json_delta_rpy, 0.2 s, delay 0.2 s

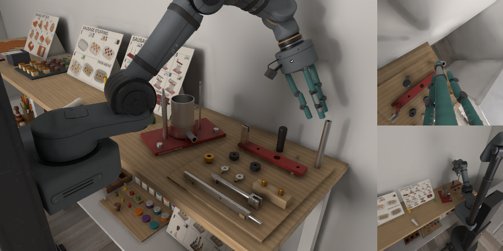R 635 -342 190, 12 -48 -87, 20 -84 50, 37. Base. Camera -152 -612 546, 62 62 -47, 71 -71 0

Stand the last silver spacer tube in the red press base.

{"arm": {"position": {"x": 0.5, "y": -2.4, "z": -3.0}}}
